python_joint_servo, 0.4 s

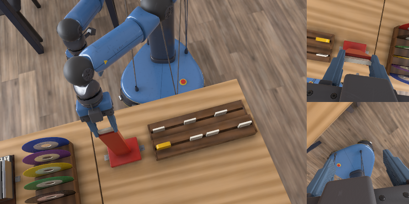R joints 5 -7 122 0 -110 7, 395 -241 203, 8 -1 -100, -21 -98 -1, 94. L joints -34 50 56 -20 -91 50, 680 -99 335, 40 14 -91, 32 -95 0, 49. Torso joints 786. Base. Camera 910 124 1107, -39 -10 -92, -7 99 -8
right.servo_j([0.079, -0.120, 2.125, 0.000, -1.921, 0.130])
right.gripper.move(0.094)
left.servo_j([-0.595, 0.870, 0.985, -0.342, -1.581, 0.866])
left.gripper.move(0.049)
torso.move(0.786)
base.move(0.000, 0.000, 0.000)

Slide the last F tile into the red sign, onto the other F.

left.gripper.move(0.060)
